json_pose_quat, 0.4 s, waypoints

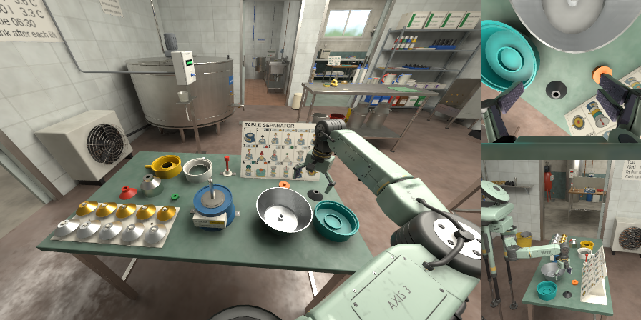R 748 -258 114, -1 1 -100, 67 74 0, 120. Base. Camera 243 5 587, 81 5 -58, 6 -100 0
{"arm": {"position": [0.748, -0.258, 0.114], "rotation": [0.005, -0.360, -0.933, -0.001], "gripper": 0.120}, "base": [0.000, 0.000, 0.000]}

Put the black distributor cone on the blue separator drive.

{"arm": {"position": [0.798, -0.326, 0.061], "rotation": [0.000, -0.421, -0.907, -0.001]}}
